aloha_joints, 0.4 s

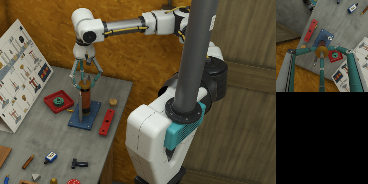R joints 79 51 -86 109 82 -88 30, 558 -236 997, 0 0 -100, 88 47 0, 43, tips 0 -28 199, 25 14 199, -24 14 199. Torso joints 468. Base. Camera -365 636 2078, 45 -60 -66, -76 -65 8
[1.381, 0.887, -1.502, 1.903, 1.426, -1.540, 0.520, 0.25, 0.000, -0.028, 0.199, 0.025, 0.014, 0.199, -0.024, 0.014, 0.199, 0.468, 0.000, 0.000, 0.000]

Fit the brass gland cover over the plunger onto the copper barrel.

[1.368, 0.887, -1.507, 1.901, 1.412, -1.528, 0.520, 0.16, 0.000, -0.013, 0.195, 0.004, 0.001, 0.192, -0.004, 0.002, 0.193, 0.468, 0.000, 0.000, 0.000]
